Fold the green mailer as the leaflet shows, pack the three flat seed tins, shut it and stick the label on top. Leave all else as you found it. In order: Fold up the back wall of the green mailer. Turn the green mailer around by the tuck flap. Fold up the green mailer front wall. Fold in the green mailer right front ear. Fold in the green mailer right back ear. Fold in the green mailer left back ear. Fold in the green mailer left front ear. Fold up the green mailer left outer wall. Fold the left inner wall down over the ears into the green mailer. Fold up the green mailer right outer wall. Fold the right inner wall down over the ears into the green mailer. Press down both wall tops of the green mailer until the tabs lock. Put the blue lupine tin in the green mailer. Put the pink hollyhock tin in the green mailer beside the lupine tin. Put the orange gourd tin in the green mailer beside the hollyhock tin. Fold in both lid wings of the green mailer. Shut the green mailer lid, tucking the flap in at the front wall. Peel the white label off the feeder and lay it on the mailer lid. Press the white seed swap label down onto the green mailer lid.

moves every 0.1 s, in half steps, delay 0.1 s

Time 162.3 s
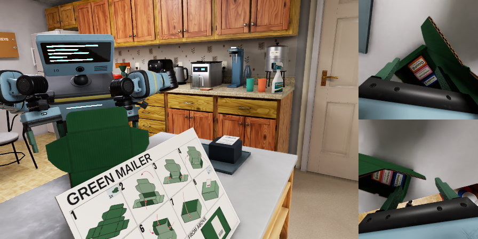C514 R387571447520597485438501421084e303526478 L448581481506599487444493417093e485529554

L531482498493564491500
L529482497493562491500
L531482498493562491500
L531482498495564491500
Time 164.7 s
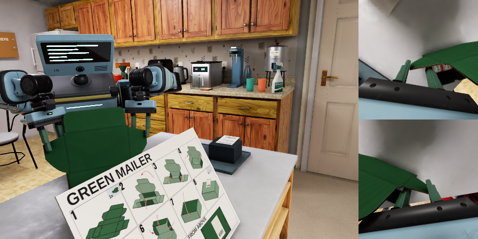C514 R393571444521597488445501416040e310527478 L460572473497597477401500512040e488532557

R499500502500500500483 L498500504500500500483
R498500510502504501500 L493500512502496501500
R496500520501512503481 L486500522504490502486
R499500532502536505500 L477498527506476501500
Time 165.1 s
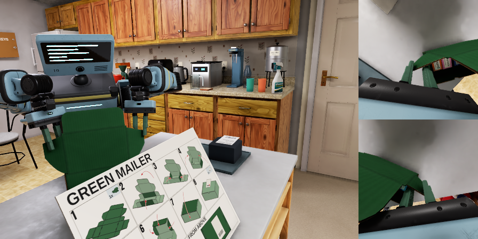C514 R393571447520597488442501418014e309526478 L458573476497597478400499510015e489532558

R501500539505562509500 L474498526509458499500
R510500543508570508500e533470514 L465498520511444500500e480474487
R518500538507568505493 L462498512510438502493
R526498531505556504487 L459498504507446503487
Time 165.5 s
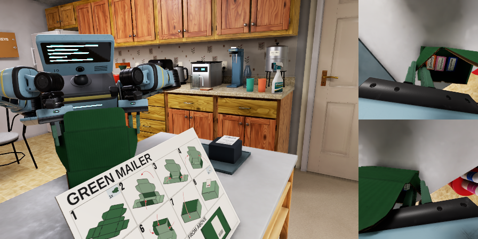C514 R395570455510599486411502454007e315521480 L451572480504599485404500472007e485527555

R524504521503542508500 L467500497506456502500
R511506509501526507500 L485500496504472500500
L496502498
R498508499
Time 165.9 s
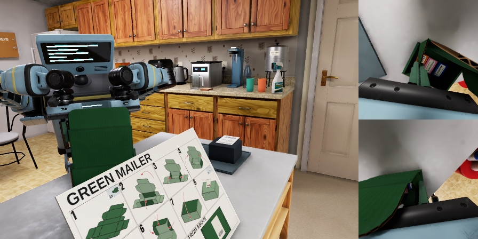C514 R399570458508599487404504472005e319520481 L446572480507599488412501453002e481526552

hold
R498508499500500511510
hold
hold
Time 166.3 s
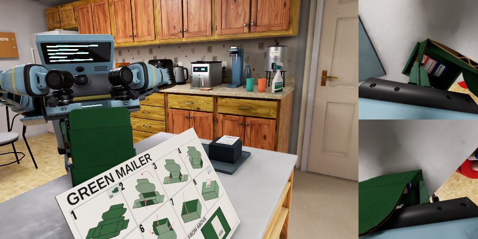C514 R398570458506599486404503473015e320520481 L447572480508599488412501453002e481526552

hold
R503502503500500504500
R500500515
R495498526501502503500
